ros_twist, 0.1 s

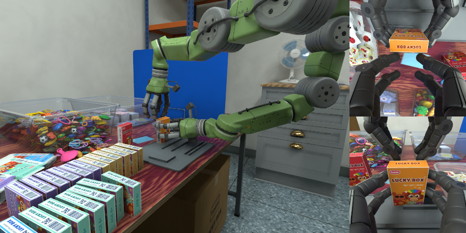R 555 -37 58, 99 1 -15, 1 -100 1, 59, tips 18 -37 146, 18 38 146, -18 37 146, -18 -37 146. L 599 -38 105, 14 0 -99, -1 100 0, 27, tips 18 22 147, 18 -22 147, -18 -21 147, -18 21 147. Base. Camera 98 622 269, 52 -83 -20, -85 -53 1

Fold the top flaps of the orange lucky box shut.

right_twist: {linear: {x: 0.000, y: 0.000, z: 0.000}, angular: {x: 0.00, y: 0.00, z: 0.00}}
right_gripper: {position: 0.044}
right_thumb: {thumb_x: 0.000, thumb_y: 0.000, thumb_z: 0.000}
right_index: {index_x: 0.000, index_y: 0.000, index_z: 0.000}
right_middle: {middle_x: 0.000, middle_y: 0.000, middle_z: 0.000}
right_ring: {ring_x: 0.000, ring_y: 0.000, ring_z: 0.000}
left_twist: {linear: {x: -0.005, y: -0.001, z: 0.007}, angular: {x: 0.00, y: 0.00, z: 0.00}}
left_gripper: {position: 0.028}
left_thumb: {thumb_x: 0.000, thumb_y: 0.000, thumb_z: 0.000}
left_index: {index_x: 0.000, index_y: 0.000, index_z: 0.000}
left_middle: {middle_x: 0.000, middle_y: 0.000, middle_z: 0.000}
left_ring: {ring_x: 0.000, ring_y: 0.000, ring_z: 0.000}
cmd_vel: {linear: {x: 0.000, y: 0.000}, angular: {z: 0.00}}
